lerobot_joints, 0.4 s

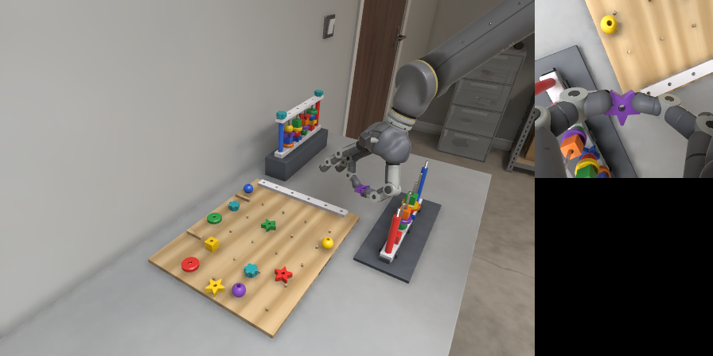R joints 55 36 35 109 -14 37 -4, 594 -186 138, 27 19 -94, 85 -50 14, 19, tips 0 -24 158, 30 105 171, 0 19 160, -30 104 171. Torso joints 778. Base. Camera 469 536 595, 40 -76 -52, -88 -47 1
{"j1.pos": 55.5, "j2.pos": 36.1, "j3.pos": 34.9, "j4.pos": 108.7, "j5.pos": -14.5, "j6.pos": 36.6, "j7.pos": -3.6, "grip.pos": 13, "thumb_x.pos": 0.0, "thumb_y.pos": -24.2, "thumb_z.pos": 158.1, "index_x.pos": 30.3, "index_y.pos": 104.9, "index_z.pos": 171.1, "middle_x.pos": 0.0, "middle_y.pos": 18.5, "middle_z.pos": 160.2, "ring_x.pos": -30.3, "ring_y.pos": 104.2, "ring_z.pos": 171.5, "t1.pos": 777.9, "forward.pos": 0.0, "left.pos": 0.0, "turn_left.pos": 0.0}

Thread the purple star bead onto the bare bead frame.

{"j1.pos": 68.6, "j2.pos": 33.8, "j3.pos": 37.9, "j4.pos": 109.3, "j5.pos": -14.2, "j6.pos": 43.6, "j7.pos": -18.4, "grip.pos": 3, "thumb_x.pos": 0.0, "thumb_y.pos": -20.5, "thumb_z.pos": 156.7, "index_x.pos": 30.3, "index_y.pos": 101.6, "index_z.pos": 173.2, "middle_x.pos": 0.0, "middle_y.pos": 13.5, "middle_z.pos": 158.1, "ring_x.pos": -30.3, "ring_y.pos": 100.8, "ring_z.pos": 173.5, "t1.pos": 777.9, "forward.pos": 0.0, "left.pos": 0.0, "turn_left.pos": 0.0}
